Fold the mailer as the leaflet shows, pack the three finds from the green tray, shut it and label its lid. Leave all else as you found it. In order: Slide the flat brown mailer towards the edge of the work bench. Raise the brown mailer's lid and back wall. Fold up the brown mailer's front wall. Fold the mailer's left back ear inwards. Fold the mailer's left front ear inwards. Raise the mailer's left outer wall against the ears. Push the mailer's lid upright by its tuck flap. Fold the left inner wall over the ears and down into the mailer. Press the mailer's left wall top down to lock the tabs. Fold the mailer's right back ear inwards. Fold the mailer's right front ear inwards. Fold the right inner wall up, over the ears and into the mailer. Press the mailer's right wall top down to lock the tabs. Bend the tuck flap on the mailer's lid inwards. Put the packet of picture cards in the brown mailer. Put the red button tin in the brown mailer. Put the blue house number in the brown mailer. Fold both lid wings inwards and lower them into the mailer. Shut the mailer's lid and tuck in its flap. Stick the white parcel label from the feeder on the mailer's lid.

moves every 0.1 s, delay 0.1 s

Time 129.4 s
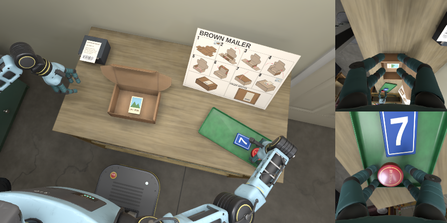C574 R604750271500600500555500584056t519464631i519536631m481535631r481464631e548674223 L403706337530595494519500598025t519520631i519479631m481479631r481521631e332665287

Rt500506500i500494500m500494500r500506500
R499499499t500501500i500498500m500498500r500502500
Rt500506499i500491499m500491499r500509499
Rt500505500i500495500m500495500r500505500
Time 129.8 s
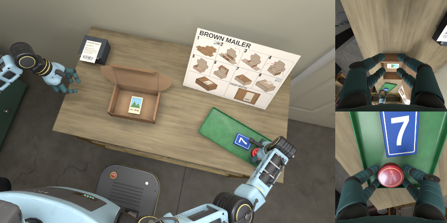C574 R604751271500600500555500584050t519467632i519533631m481533631r481467631e548674223 L404707337530595494519500598025t519520631i519479631m481479631r481521631e332665287

Rt500505500i500495500m500495500r500505500
Rt500502500i500501500m500496500r500499500
Rt500503499i500494499m500495499r500505499
Rt500508498i500486497m500488497r500513497
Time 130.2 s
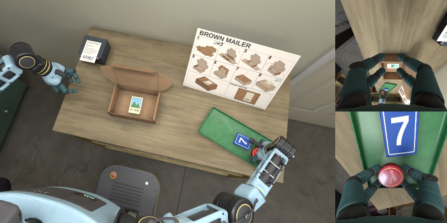C574 R604751271500600500555500584044t519470631i519530631m481528631r481471631e548674223 L403707337530595494519500598025t519520631i519479631m481479631r481521631e332665287

Rt500513497i500479495m500481495r500520495
Rt500513497m500481495r500519495
Ri500480494
hold
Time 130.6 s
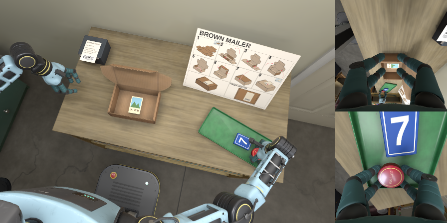C574 R604751271500600500555500584040t519472631i519528631m481526630r481473630e548674223 L404707337530595494519500598025t519520631i519479631m481479631r481521631e332665287

Rm500483495
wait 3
R499498499
R499494499
R499489499
R499480499
R499471499
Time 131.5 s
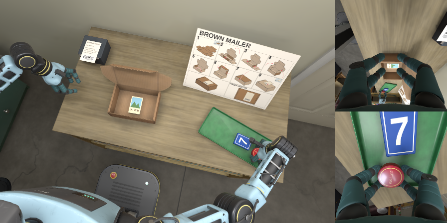C574 R604749271500600500555500584040t519472631i519528631m481526630r481473630e548673222 L404707337530595494519500598025t519520631i519479631m481479631r481521631e332665287

R498462499
R498459499
R499467499
hold
